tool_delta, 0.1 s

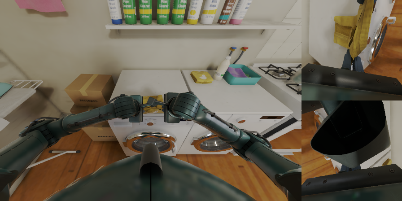R 65 366 313, -15 77 62, 1 -62 78, 4. L -43 402 336, 18 77 61, 0 62 -79, 6. Base. Head 0 45. Camera 1359, 0 71 71, 100 0 0

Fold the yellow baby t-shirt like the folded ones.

R500488502495500499497 L500510503505500501501 B500500500
